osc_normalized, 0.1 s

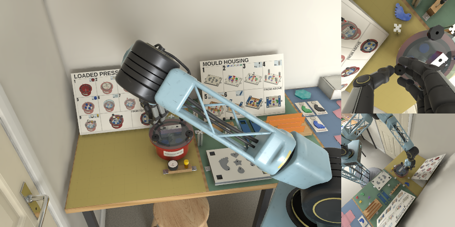R 751 -239 147, -1 0 -100, -98 21 1, 27, tips 0 -22 175, 30 9 174, 0 29 180, -30 9 173. Camera 137 536 974, 43 -64 -64, -85 -53 -4

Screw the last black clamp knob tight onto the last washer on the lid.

[0.003, 0.000, 0.041, -0.004, 0.005, 0.193, 0.63, 0.000, 0.000, 0.000, 0.000, 0.000, 0.000, 0.000, 0.011, 0.001, 0.000, 0.000, 0.000]
